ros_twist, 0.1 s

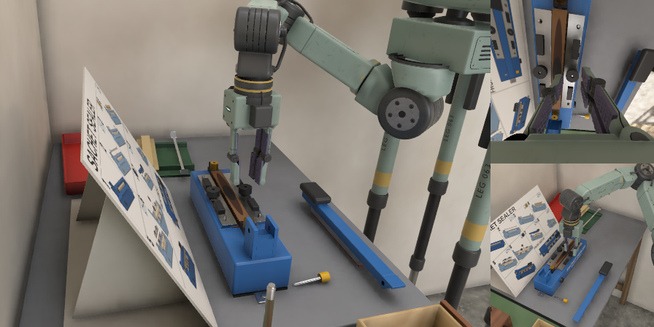R 616 -2 870, 0 0 -100, -100 8 0, 31. Base. Camera 986 619 1201, -47 -79 -40, -87 48 7

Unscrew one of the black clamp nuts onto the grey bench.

twist: {linear: {x: -0.003, y: 0.002, z: -0.038}, angular: {x: 0.00, y: 0.00, z: 0.00}}
gripper: {position: 0.031}
cmd_vel: {linear: {x: 0.000, y: 0.000}, angular: {z: 0.00}}
